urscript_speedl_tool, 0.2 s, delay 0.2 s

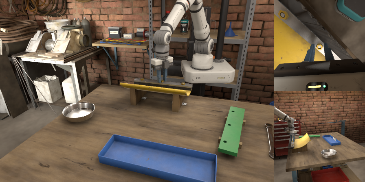R 117 430 1045, 0 100 0, 89 0 46, 25. Base. Camera 529, -2 43 90, 100 4 0

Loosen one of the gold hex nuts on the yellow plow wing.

speedl(in_tool([0.000, 0.000, 0.000, -0.01, 0.00, 2.00]), a=5)
rq_move(197)
set_base([0.000, 0.000, 0.00])
